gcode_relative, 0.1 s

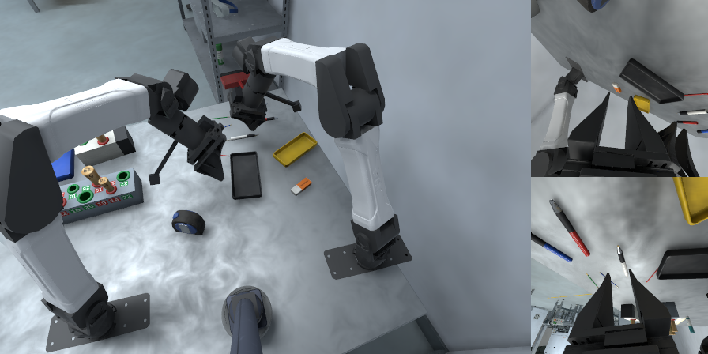R 496 -115 55, 13 38 -91, -99 4 -13, 31. L 303 6 102, -26 -66 -70, 94 1 -35, 31. Camera -90 -16 634, 55 -13 -82, -23 -97 0

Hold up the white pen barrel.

G4 P0
